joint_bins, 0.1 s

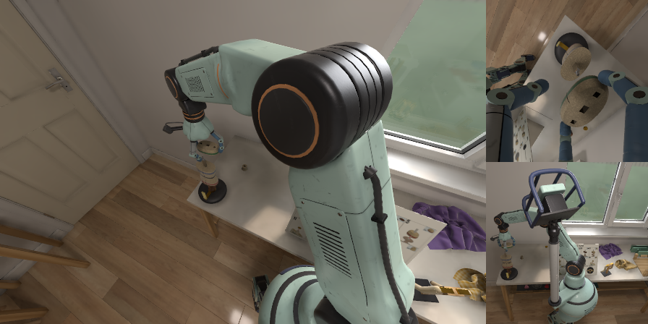R joints -34 27 81 -3 67 60, 460 302 338, 0 0 -100, 90 -43 0, 83, tips 0 -36 147, 50 26 149, -50 26 149. Torso joints 305. Base. Camera 44 202 790, 61 -6 -79, -10 -99 0

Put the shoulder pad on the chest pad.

126 131 128 127 126 135 123 128 128 128 128 128 128 128 128 128 128 128 128 128
